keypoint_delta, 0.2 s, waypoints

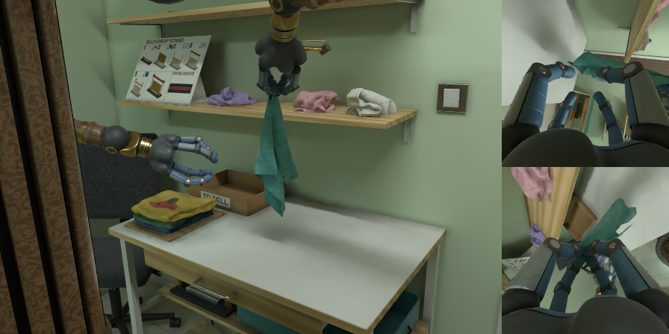R 67 122 1192, -6 77 63, -76 37 -53, 5, tips 0 -13 174, 10 -3 172, -1 11 172, -10 1 172. L -140 350 1243, 93 34 9, 17 -66 73, 60, tips 0 39 179, 40 0 179, 0 -40 179, -40 0 179. Base. Camera 617, -1 28 96, 100 4 0

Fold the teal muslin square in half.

R497500504508507492512501500t500513491i481503487m501480486r520499487 L501501499501497504500503497t500501500i500500500m500500500r500500500 B500500500
